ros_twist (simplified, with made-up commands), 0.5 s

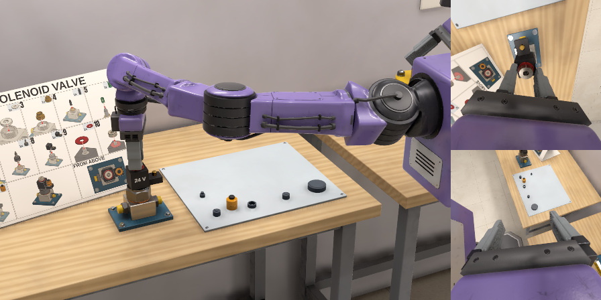R 304 29 1173, 19 72 -67, 98 -13 14, 94. L 447 650 989, 0 0 -100, -95 30 0, 37. Base. Camera -1035 912 1782, 85 -27 -46, -31 -95 -2

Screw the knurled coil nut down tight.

right_twist: {linear: {x: 0.000, y: 0.000, z: 0.000}, angular: {x: 0.00, y: 0.00, z: 0.00}}
right_gripper: {position: 0.094}
left_twist: {linear: {x: 0.001, y: 0.001, z: -0.001}, angular: {x: 0.00, y: 0.00, z: 0.80}}
left_gripper: {position: 0.037}
cmd_vel: {linear: {x: 0.000, y: 0.000}, angular: {z: 0.000}}
